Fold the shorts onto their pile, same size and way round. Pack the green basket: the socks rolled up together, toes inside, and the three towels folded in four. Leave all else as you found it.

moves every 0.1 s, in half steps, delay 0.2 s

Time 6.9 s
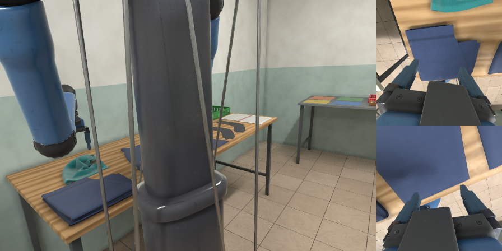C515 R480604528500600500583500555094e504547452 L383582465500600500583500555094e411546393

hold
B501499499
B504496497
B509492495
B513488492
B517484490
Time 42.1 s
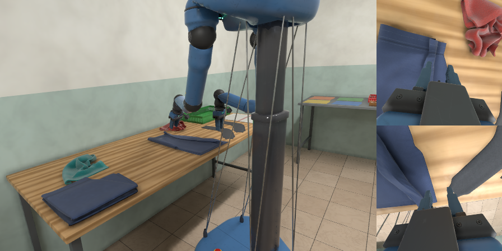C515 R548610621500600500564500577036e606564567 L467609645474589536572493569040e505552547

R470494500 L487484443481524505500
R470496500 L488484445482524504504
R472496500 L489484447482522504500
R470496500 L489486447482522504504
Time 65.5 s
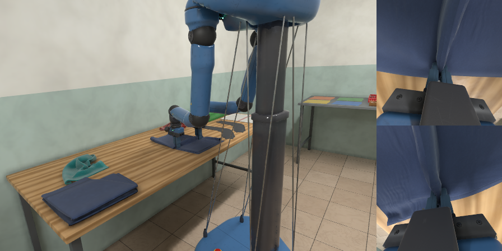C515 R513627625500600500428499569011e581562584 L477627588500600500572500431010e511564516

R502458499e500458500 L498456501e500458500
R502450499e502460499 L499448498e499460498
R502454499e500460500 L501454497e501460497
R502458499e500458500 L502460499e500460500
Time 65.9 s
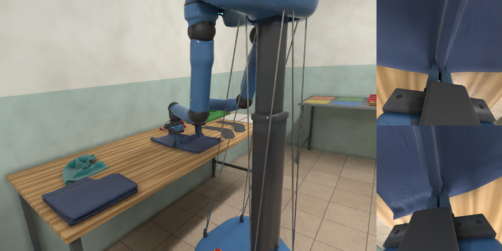C515 R513622625500600500428500569008e581557584 L477622588500600500572500431009e511558516

R500462500e500460500 L500462500e500460500
R500464500e500460500 L498462501e500460500
R500472500e498460501 L500472500e500460500
R500486500e498476501 L500488500e500476500
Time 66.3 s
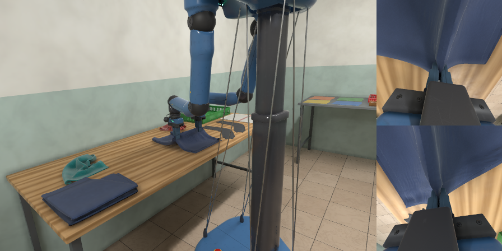C515 R513612625500600500428500569008e581548584 L477612588500600500572500431009e511549516

hold
hold
hold
hold
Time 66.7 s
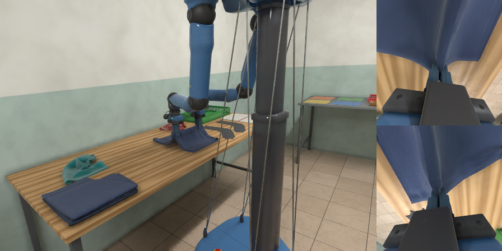C515 R513608625500600500428500569008e581542584 L477608588500600500572500431009e511544516

hold
R502488499501500502500 L499486498501500502500
R500474500503502503500 L499474498503500503500
R500460500504502505500 L500460500504500505500
R500448500505500507500 L499448503505502507500
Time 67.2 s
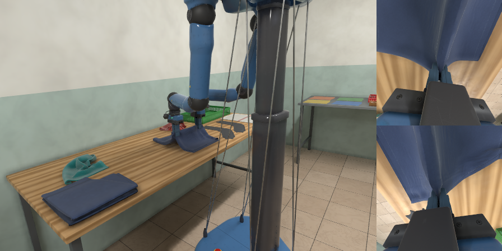C515 R513607625499600501428499569008e582543583 L477606588499600500572501431009e512544515

R497438503507500508500 L495438504507502508500
R494434507509502507500 L493434505508502510500
R492434507510502509500 L490434508508502510500
R490434508508502510500 L489436511508502510500
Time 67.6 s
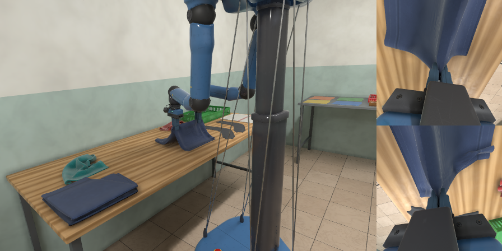C515 R512596625494600504429493570008e584543582 L476596589495600505571507430009e513544513

R488438509507502508500 L487438511508500510500
R487442511510502509500 L485442512510500509500
R489446511510502509500 L485446512510502509500
R489450511510502509500 L483450513508502510500
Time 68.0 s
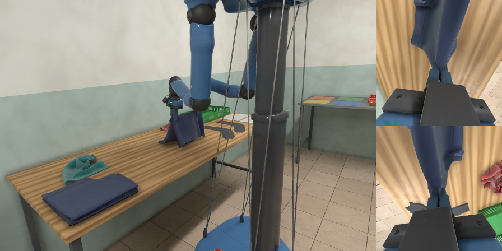C515 R510582627488599511431484570008e585543582 L474582591487599511570517430009e513544513

R486452514510502509500 L482452515508502510500
R484454519510502509500 L482454520510502509500
R482456526510502509500 L480456527510502509500
R481456530510502509500 L478458532510502509500
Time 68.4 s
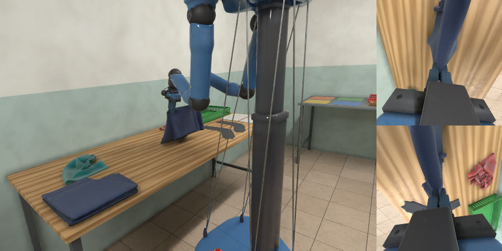C515 R507570630480596519434472569008e583543582 L470570594480596519567528431009e512544516

R479458536510502509500 L476458539510502509500
R477460541510502509500 L474460544510502509500
R476462545512502508500 L472462547510504509500
R476464550512504508500 L472464551511504511500
